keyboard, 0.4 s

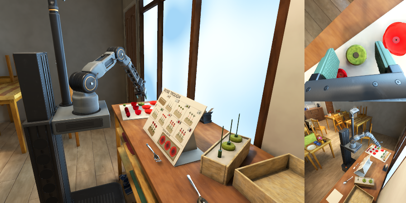R -93 412 1541, 13 77 62, 98 0 -21, 71. Base. Camera 500, 0 28 96, 100 0 0

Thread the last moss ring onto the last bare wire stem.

> a2 f9 w4 e1
